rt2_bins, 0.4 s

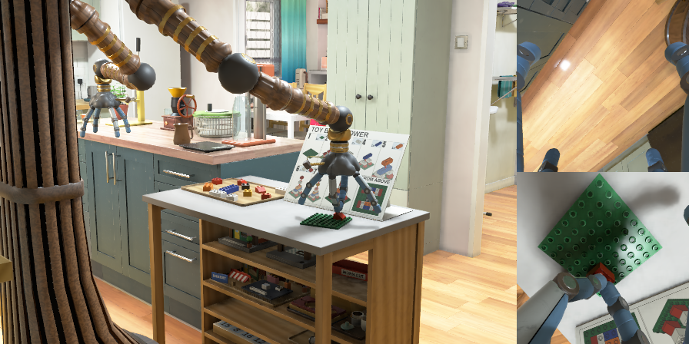R 643 -571 47, 0 -1 -100, 92 38 0, 0, tips 0 -7 178, 128 0 170, 0 7 178, -128 0 170. L 453 675 187, 0 0 -100, 0 -100 0, 195, tips 0 110 179, 110 0 179, 0 -110 179, -110 0 179. Base. Camera -771 -1884 529, 62 76 -19, 77 -64 0

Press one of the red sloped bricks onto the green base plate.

0 128 128 131 128 128 128 255 128 120 132 131 128 127 128 137 133 126 128 126 128 128 128 128 128 128 0 128 128 128 128 128 128 128 128 128 128 128 128 128 128 128
